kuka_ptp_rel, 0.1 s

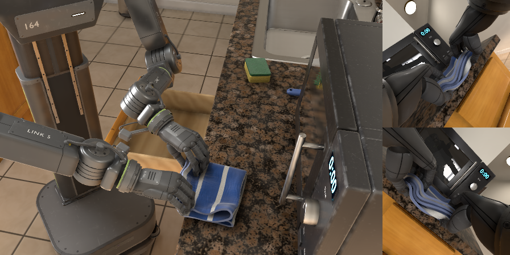R joints 74 20 -106 73 -16 -9 102, 633 49 929, 33 37 -87, 59 64 50, 6, tips 13 32 103, 18 50 104, 3 50 104, -10 47 102, -23 49 92. L joints 18 13 -39 104 -34 -73 60, 568 114 926, 47 14 -87, -83 -25 -49, 10, tips 13 -32 103, 18 -54 105, 3 -55 105, -10 -57 102, -23 -53 92. Torso joints 787. Camera 1014 -197 1545, -61 42 -67, 55 83 2

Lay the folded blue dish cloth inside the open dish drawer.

R: PTP_REL {A1 0.19, A2 -0.26, A3 -0.14, A4 -0.30, A5 0.11, A6 0.13, A7 0.16}
R: GRIP(0.0)
L: PTP_REL {A1 0.18, A2 0.10, A3 0.06, A4 -0.01, A5 0.22, A6 -0.05, A7 -0.08}
L: GRIP(0.0)
L: SET_thumb({thumb_x 0.0, thumb_y 0.9, thumb_z 1.1})
